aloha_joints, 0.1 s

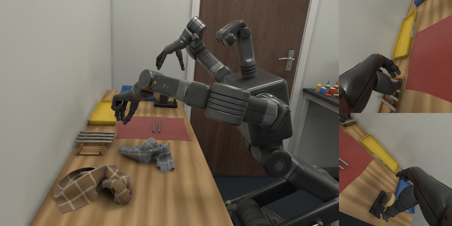R joints 150 54 -78 123 -82 109 -117, 413 -225 1023, 0 -18 -98, 100 0 0, 96, tips 15 -12 123, 21 106 124, 4 106 125, -13 107 122, -28 104 102. L joints 131 44 -104 103 88 -42 8, 615 100 872, 27 -3 -96, -58 79 -19, 15, tips 15 -32 124, 24 -61 126, 6 -62 125, -10 -41 66, -22 -39 59. Torso joints 98. Base. Camera 539 1079 1231, -10 -94 -32, -100 8 6
[2.287, 0.777, -1.814, 1.804, 1.545, -0.733, 0.147, 0.16, 0.015, -0.032, 0.124, 0.024, -0.061, 0.126, 0.006, -0.062, 0.125, -0.010, -0.041, 0.066, -0.022, -0.039, 0.059, 2.624, 0.945, -1.369, 2.143, -1.435, 1.899, -2.041, 1.00, 0.015, -0.012, 0.123, 0.021, 0.106, 0.124, 0.004, 0.106, 0.125, -0.013, 0.107, 0.122, -0.028, 0.104, 0.102, 0.098, 0.000, 0.000, 0.000]

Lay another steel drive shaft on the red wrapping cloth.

[2.201, 0.788, -1.730, 1.646, 1.797, -0.751, -0.278, 0.16, 0.015, -0.032, 0.124, 0.024, -0.062, 0.126, 0.006, -0.062, 0.125, -0.010, -0.040, 0.066, -0.021, -0.039, 0.058, 2.624, 0.945, -1.369, 2.142, -1.435, 1.900, -2.041, 1.00, 0.015, -0.012, 0.123, 0.021, 0.106, 0.124, 0.004, 0.106, 0.125, -0.013, 0.107, 0.122, -0.028, 0.104, 0.102, 0.098, 0.000, 0.000, 0.000]
